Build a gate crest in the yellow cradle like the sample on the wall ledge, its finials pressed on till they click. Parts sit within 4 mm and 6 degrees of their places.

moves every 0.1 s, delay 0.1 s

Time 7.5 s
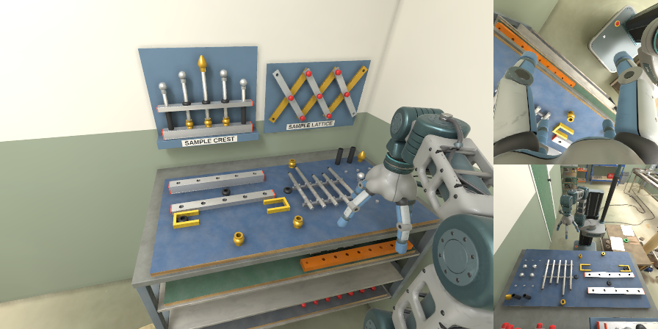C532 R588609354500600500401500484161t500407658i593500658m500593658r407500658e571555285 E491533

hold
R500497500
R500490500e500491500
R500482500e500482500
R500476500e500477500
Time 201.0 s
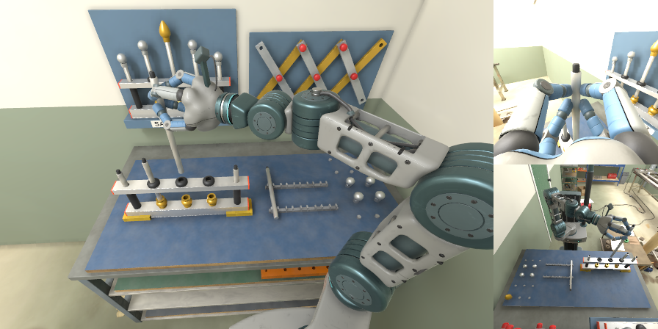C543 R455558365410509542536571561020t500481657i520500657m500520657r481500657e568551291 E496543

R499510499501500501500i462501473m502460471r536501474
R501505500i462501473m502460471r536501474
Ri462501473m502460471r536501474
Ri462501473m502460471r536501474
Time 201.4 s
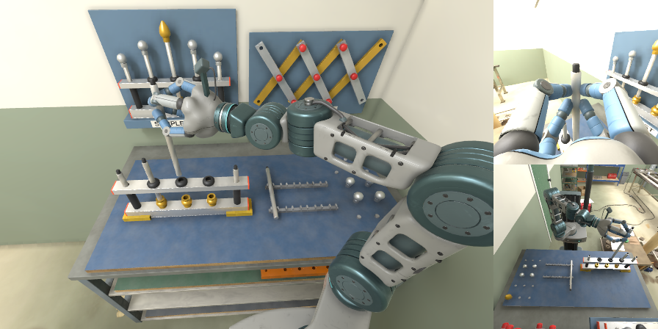C543 R454562365410507542534570562020t500481657i520500657m500520657r481500657e567551292 E496543

Ri462501473m502460471r536501474
R500502499i462501473m502460471r536501474
R500505499t501525486i462501473m502460471r536501474
R499507499t501525486i462501473m503460471r536501474
R500507500t501525486i462501473m503460471r536501474
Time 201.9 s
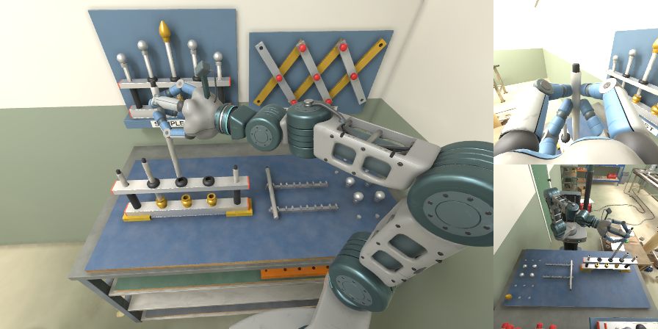C543 R454563365410507542534570562020t500481657i520500657m500520657r481500657e567551292 E496543

R500507500i462501473m503460471r536501474
R500506500i462501473m503460471r536501474
R500506500t501525485m503460470r536501474
R500506500t501525485m503460470r536501474
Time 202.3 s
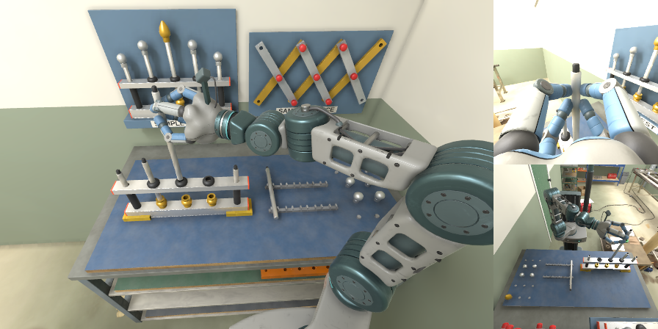C543 R454566365410507542534570562020t500481657i520500657m500520657r481500657e567551292 E496543

R500506500m503460470r536501474
R500506500t501525486i462501473m503460471r536501474
R500506500t501525486i461501473m503460471r536501474
R501506500t501525486i461501473m503460471
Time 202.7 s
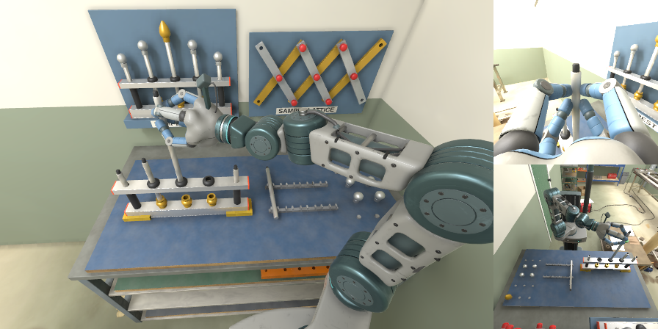C543 R454569365410507542534570562020t500481657i520500657m500520657r481500657e567551293 E496543

R501505499t501525486i461501473m503460471
R500506499m503460470r536501474
R500506500t501525486i462501473m503460471
R500505500t501525486i462501473m503460471
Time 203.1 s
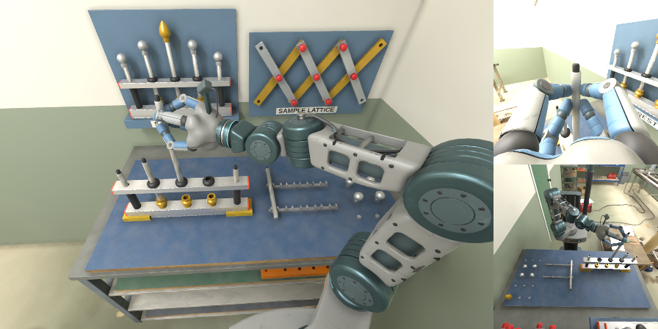C543 R454572365410507542534570562020t500481657i520500657m500520657r481500657e566551293 E496543

R500503500i462501472m503460470r536501474
R500502500i461501472m503460470r536501474
Ri461501472m503460470r535501474
Rt501525486i462501473m503460471
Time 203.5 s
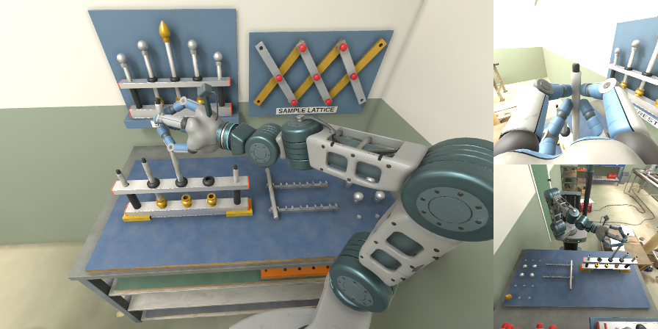C543 R454573365410507542534570562020t500481657i520500657m500520657r481500657e566551294 E496543

Rt501525486i462501473m503460471r535501475
R500502500t501525486i462501473m503460471r535501475
R500507500t501525486m503460471r535501475
R500511500t501525486m503460471r535501475
R499514500500500499500t501525486i461501472m503460471r535501475
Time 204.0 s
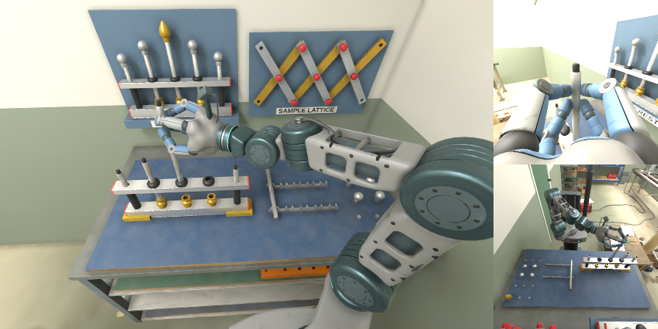C543 R454575365410507542535570562020t500481657i520500657m500520657r481500656e566551294 E496543

R499516501t501525486i461501472m503460471r535501475
R500518501499500501500t501525486i462501473m503460471r535501475
R502518501t501525486i462501473m503459470r535501475
R502516500t501525486m503460471r535501475
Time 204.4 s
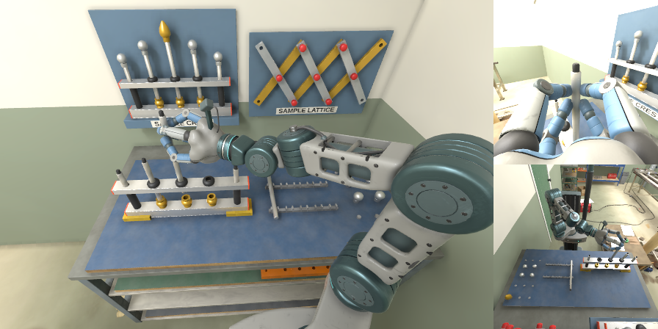C543 R454582365410507542534571561020t500481657i520500657m500520657r481500656e564550296 E496543

R500512499t501525486i461501472m503460471r535501475
R499510499t501525486i461501472m503460471r535501475
R499508500t501525486m503460471r535501475
R500507500t501525486i462501473m503460471r535501475
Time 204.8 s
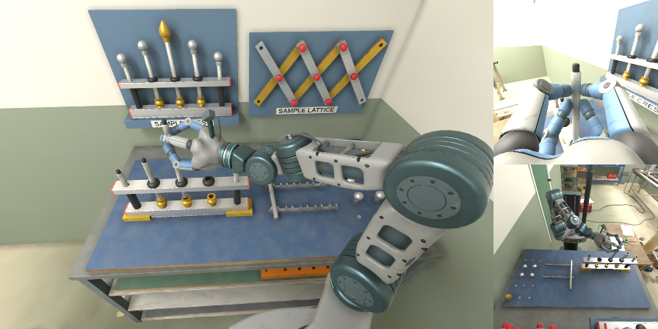C543 R454587365410507542534571561020t500481657i520500657m500520657r481500656e562551297 E496543

R501507500t501525486i462501473m503460471r535501475
R500508500t501525486m503460471r535501475
R500506500t501525486i461501472m503460471r535501475
Rt501525486i461501472m503460470r535501475
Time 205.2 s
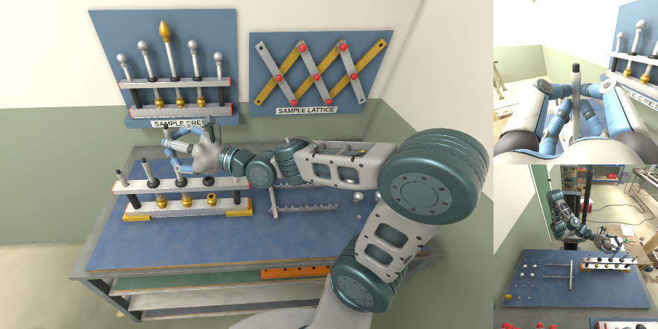C543 R454590365410507542534571561020t500481657i520500657m500520657r481500656e561551299 E496543

Rt501525486i461501472m503460470r535501475
R500500500t501524486i462501472m503460470r535501475
Rt501524486i462501472m503460470r535501475
R500503500t501524486i461501472m503460470r535501475
R499509500501500499500t501524486i461501472m503460470r535501475
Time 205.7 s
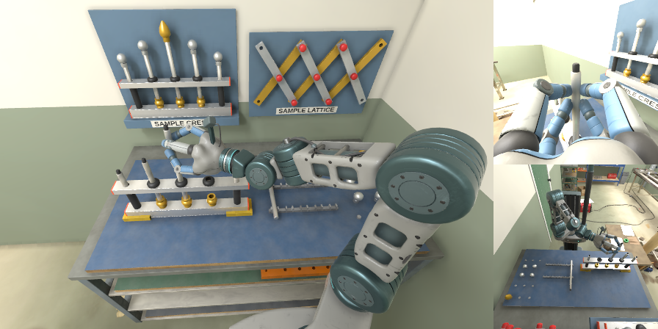C543 R454591365410507542534571561020t500481657i520500657m500520657r481500656e561551299 E496543

R499514500t501524486i461501472m503460470r535501475
R499513500t501524486i462501473m503459470r535501475
R500510500t501524486i462501472m504460470r535501475
R501507500t501524486i461501472m504460470r535501475
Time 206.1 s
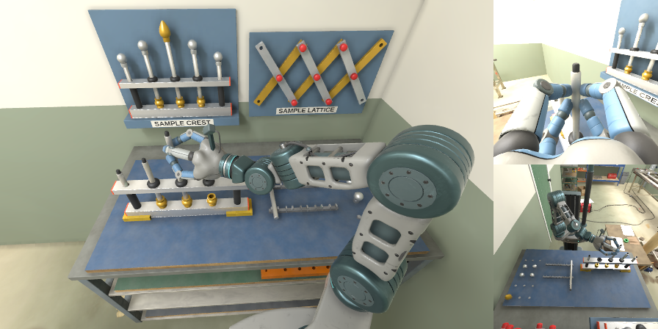C543 R453596365410507542535570562020t500481657i520500657m500520657r481500656e559551301 E496543

R500506500t501524486i461501472m504460470r535501475
R500505500t501524486i462501472m504460470r535501475
R500506499t501524486i462501472m504459470r535501475e500503503
R500506500t501524486i462501472m504459470r535501475
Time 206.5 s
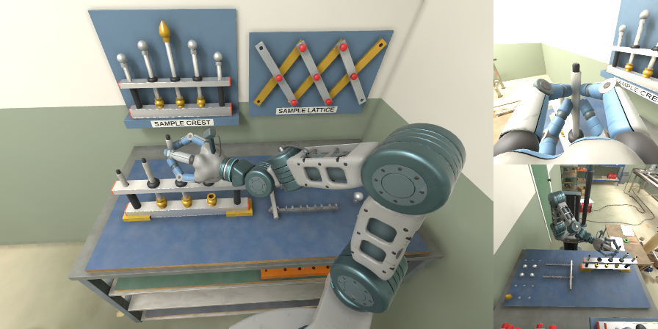C543 R453598365410507542535570562020t500481657i520500657m500520657r481500656e557551303 E496543

R501504499t501524486i461501472m504460470r535501475
Rt501524486i462501472m504460470r535501475
Rt501524486i462501472m504460470r535501475
Rt501524486i462501472m504460470r535501475
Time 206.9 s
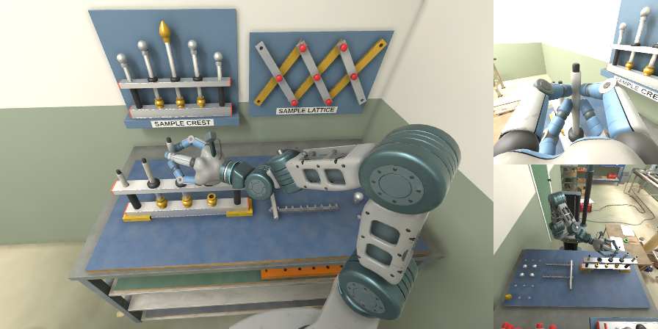C543 R453600365410507543535570562020t500481657i520500657m500520657r481500656e557552304 E496543

R500500500t501524486i462501472m504460470r535501475
R500504500t501524486i462501472m504460470r535501475
R500509500t501524486i462501472m504460470r535501475
R500513500t501524486i462501472m504460470r535501475
